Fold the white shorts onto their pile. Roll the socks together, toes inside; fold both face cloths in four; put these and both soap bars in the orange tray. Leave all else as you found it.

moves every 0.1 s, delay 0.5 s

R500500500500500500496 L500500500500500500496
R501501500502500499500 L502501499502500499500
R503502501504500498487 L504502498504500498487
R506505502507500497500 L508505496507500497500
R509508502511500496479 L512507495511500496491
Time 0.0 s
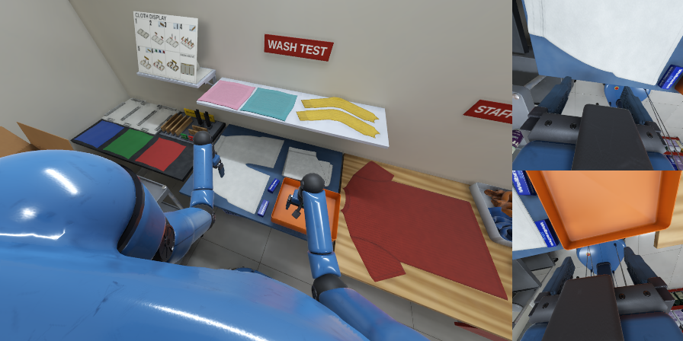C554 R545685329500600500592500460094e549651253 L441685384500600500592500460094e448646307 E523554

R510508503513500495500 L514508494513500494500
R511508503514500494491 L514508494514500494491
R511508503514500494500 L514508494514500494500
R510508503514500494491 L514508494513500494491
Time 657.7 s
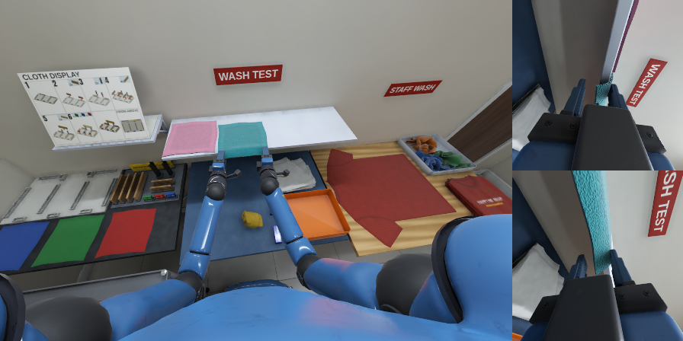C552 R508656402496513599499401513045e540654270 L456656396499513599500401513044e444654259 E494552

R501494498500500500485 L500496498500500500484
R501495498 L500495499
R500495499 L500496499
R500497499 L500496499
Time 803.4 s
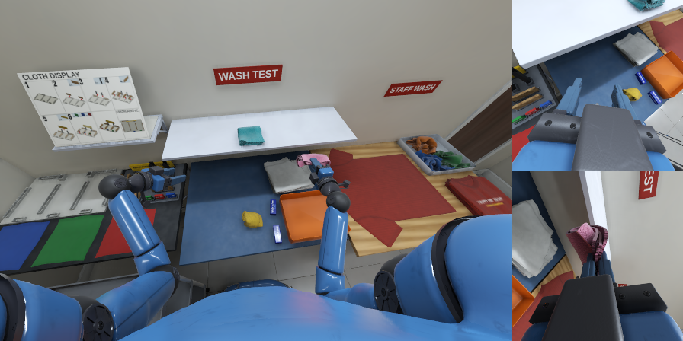C552 R560646377488519597497402519010e547657246 L415648361542562566584500446058e426652264 E494552

hold
R500500500 L500500500
R500504500e500504500 L500504500e500504500
R500511500e500512500 L500511500e500512500
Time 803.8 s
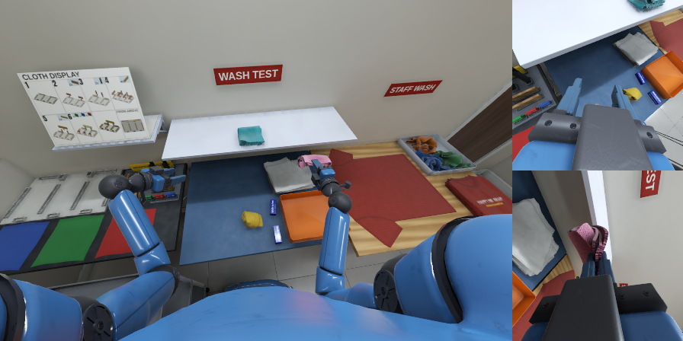C552 R561647377488520597497402520010e547657246 L415648361542562566584500446058e426652264 E494552

R500519500e500518499 L500519500e500519500
R500524500e500520498 L500524500e501521498
R500523500e500520498 L500523500e501520498
R500521500e500520499 L500521500e500520499
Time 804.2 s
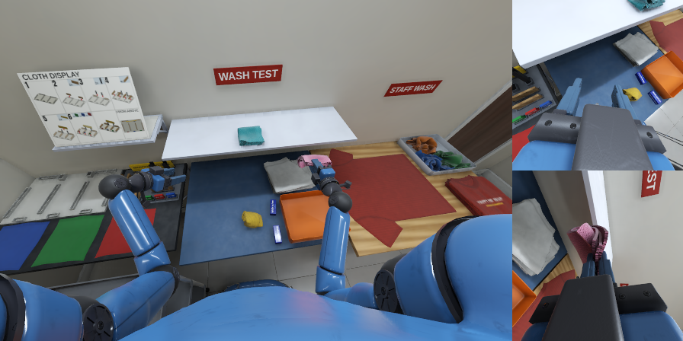C552 R561647377488520597498402520010e547656246 L415648361542562566584500446058e426652264 E494552

R500520499e500520500 L500519500e500520500
R500520499e500520499 L500519499e500520500
R500519500e500520500 L500519500e499520500
R500516500e500520501 L500517500e499519502
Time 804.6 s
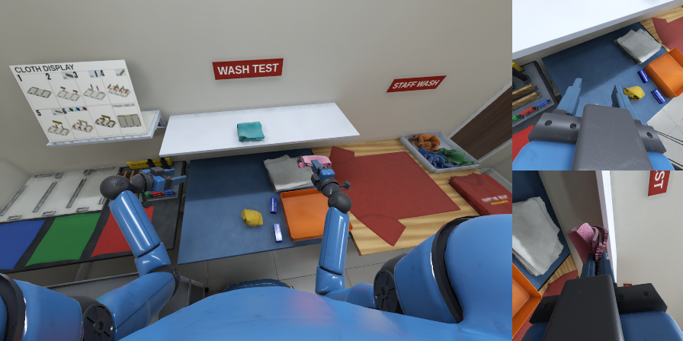C552 R561648377488520597498402520010e547655246 L415649361542562566584500446058e426651263 E494552

R500510500e501518502 L500510500e498516503
hold
hold
hold
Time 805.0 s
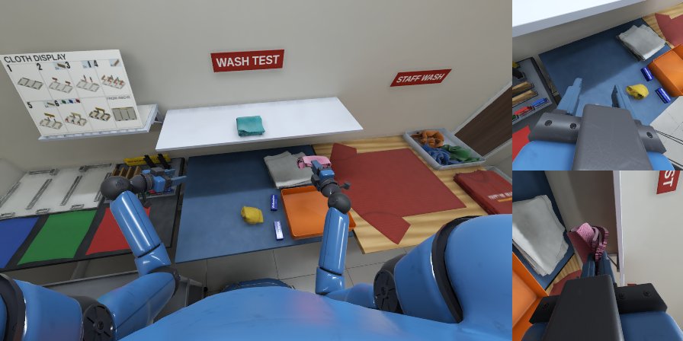C552 R561649377488520597498402520010e547655246 L415649361542562566584500446058e426651263 E494552

L500501499
hold
R500501500
R504504499
